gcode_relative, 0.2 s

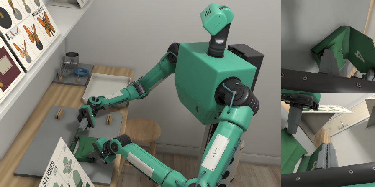R 615 -144 940, 51 86 -3, 30 -15 94, 0. L 596 -40 855, 43 -61 -67, 39 -55 74, 0. Base. Camera 943 1089 1840, -39 -79 -48, -91 39 10

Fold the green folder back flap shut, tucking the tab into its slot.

T1 G91 G1 X0.3 Y0.4 Z0.0 A0.0 B0.0 C0.0 S24.6
